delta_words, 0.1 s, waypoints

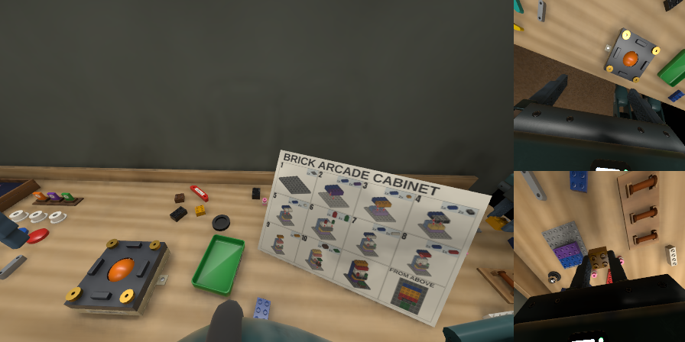R 659 387 296, 0 100 1, -15 1 -99, 30. L -435 247 147, 1 100 1, 99 -1 14, 110. Base. Camera 1349, 0 59 80, 100 0 0

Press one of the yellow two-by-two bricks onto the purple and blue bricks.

R right 1 up 1 near 1 tipaway 0 close 10 L right 0 tipnear 1 B507474524
